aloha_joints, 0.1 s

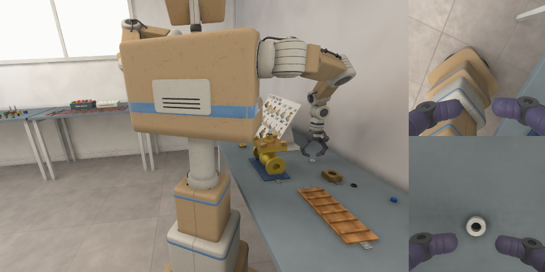R joints 82 38 -125 63 -51 11 4, 428 -420 26, 0 0 -100, -44 90 0, 32, tips 0 -25 131, 0 24 131. L joints 132 35 -116 123 -71 28 -38, 327 250 317, 0 0 -100, 84 -54 0, 25, tips 0 21 130, 0 -20 131. Torso joints 637. Base. Camera -650 -309 504, 86 38 -34, 39 -92 -5
[2.302, 0.620, -2.030, 2.147, -1.246, 0.482, -0.670, 0.20, 0.000, 0.021, 0.130, 0.000, -0.020, 0.131, 1.430, 0.669, -2.177, 1.099, -0.886, 0.189, 0.078, 0.26, 0.000, -0.025, 0.131, 0.000, 0.024, 0.131, 0.637, 0.000, 0.000, 0.000]

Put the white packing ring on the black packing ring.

[2.302, 0.620, -2.030, 2.147, -1.246, 0.482, -0.670, 0.20, 0.000, 0.022, 0.130, 0.000, -0.020, 0.130, 1.363, 0.628, -2.179, 1.013, -0.843, 0.206, 0.062, 0.25, 0.000, -0.025, 0.131, 0.000, 0.024, 0.131, 0.637, 0.000, 0.000, 0.000]
